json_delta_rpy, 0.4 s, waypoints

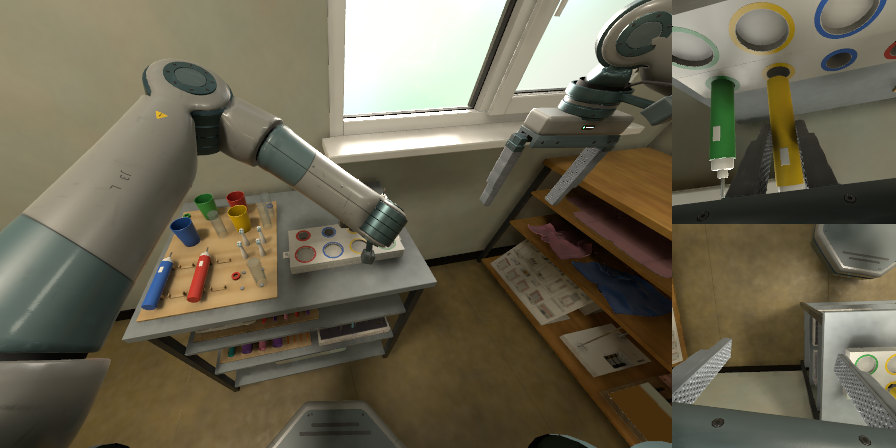R 498 -388 1039, 0 0 -100, 0 100 0, 128. L 631 -70 899, 82 7 -57, -8 100 0, 29. Base. Camera 137 -4 1323, 71 -1 -70, -2 -100 0

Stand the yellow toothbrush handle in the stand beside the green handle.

{"left": {"position": {"x": -0.9, "y": 2.0, "z": -5.5}, "grip": 0.00}, "base": {"forward": -0.1, "left": 0.0, "turn_left": 0.0}}
